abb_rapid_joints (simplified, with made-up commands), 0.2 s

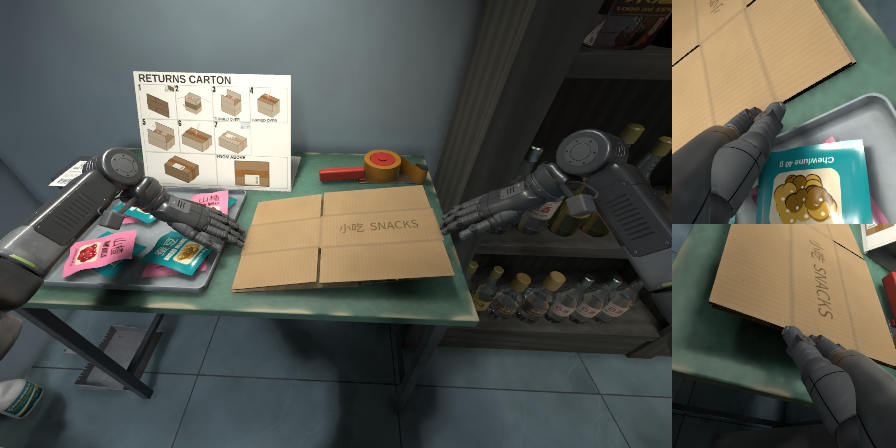R joints 67 46 -35 75 80 -94 -49, 565 -341 825, -8 -17 -98, 41 89 -18, 26, tips 55 104 74, 25 140 101, 3 149 106, -18 145 97, -40 124 85. L joints 78 38 -58 54 93 -85 -71, 612 296 769, -2 14 -99, -16 98 14, 26, tips 56 -104 74, 27 -144 97, 3 -147 109, -18 -145 97, -40 -122 85. Torso joints 179. Base. Head -2 34. Camera 166 -4 1264, 72 -3 -69, -3 -100 0
T_ROB_R: MoveAbsJ [67.4,46.0,-34.7,74.9,79.7,-94.3,-48.5], v10, fine, tool0;
T_ROB_R: g_MoveTo 25.5;
T_ROB_R: Set_thumb [55.4,104.0,74.5];
T_ROB_R: Set_index [25.2,139.8,100.8];
T_ROB_R: Set_middle [3.5,149.4,105.8];
T_ROB_R: Set_ring [-18.0,145.0,97.1];
T_ROB_R: Set_little [-39.8,123.7,84.6];
T_ROB_L: MoveAbsJ [78.2,38.0,-57.6,54.4,92.7,-84.5,-70.7], v10, fine, tool0;
T_ROB_L: g_MoveTo 26.4;
T_ROB_L: Set_thumb [55.7,-103.7,74.2];
T_ROB_L: Set_index [26.8,-143.6,96.6];
T_ROB_L: Set_middle [3.5,-146.7,109.5];
T_ROB_L: Set_ring [-17.7,-145.0,97.4];
T_ROB_L: Set_little [-39.8,-122.4,85.5];
Set_torso [178.6];
Set_base [0.0,0.0,0.0];
Set_head [-1.8,33.8];

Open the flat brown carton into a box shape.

T_ROB_R: MoveAbsJ [67.7,45.4,-35.0,74.8,80.1,-94.5,-49.0], v30, fine, tool0;
T_ROB_R: g_MoveTo 34.3;
T_ROB_R: Set_thumb [55.4,104.3,74.5];
T_ROB_R: Set_index [31.1,148.0,90.4];
T_ROB_R: Set_middle [7.4,159.6,94.3];
T_ROB_R: Set_ring [-18.1,145.1,97.0];
T_ROB_R: Set_little [-40.0,124.9,83.6];
T_ROB_L: MoveAbsJ [78.5,37.1,-58.5,54.2,92.0,-84.8,-70.5], v30, fine, tool0;
T_ROB_L: g_MoveTo 31.5;
T_ROB_L: Set_index [26.9,-143.7,96.7];
T_ROB_L: Set_middle [6.5,-159.7,93.5];
T_ROB_L: Set_ring [-17.8,-144.4,97.1];
T_ROB_L: Set_little [-39.9,-122.6,85.0];
Set_base [0.0,-0.1,0.0];
